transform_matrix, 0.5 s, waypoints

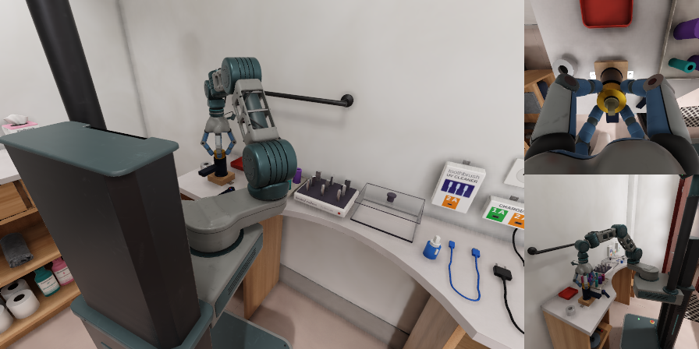R 490 262 941, 0 0 -100, -85 -53 0, 48, tips 0 -34 156, 33 0 157, 0 33 157, -34 0 157. Base. Camera -326 -308 1351, 81 36 -47, 41 -91 1
matrix: 0.534 -0.846 -0.002 0.490 -0.846 -0.534 0.000 0.262 -0.001 0.002 -1.000 0.941; gripper: 0.048; thumb: 0.000 -0.034 0.156; index: 0.033 0.000 0.157; middle: 0.000 0.033 0.157; ring: -0.034 0.000 0.157
base: 0.000 0.000 0.000

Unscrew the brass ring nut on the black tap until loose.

matrix: -0.230 -0.973 0.000 0.490 -0.973 0.230 0.002 0.262 -0.002 0.000 -1.000 0.942; gripper: 0.055; thumb: 0.000 -0.037 0.157; index: 0.036 0.000 0.157; middle: 0.000 0.036 0.157; ring: -0.036 0.000 0.157
